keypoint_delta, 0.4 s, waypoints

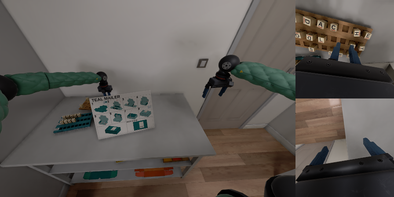R 429 396 522, 0 100 0, -99 0 -15, 110. L -379 581 734, 0 100 -1, 100 0 -6, 28. Base. Camera 1477, 0 63 77, 100 0 0

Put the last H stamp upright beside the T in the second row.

R500500500 L536534536500499511501499491 B500500500
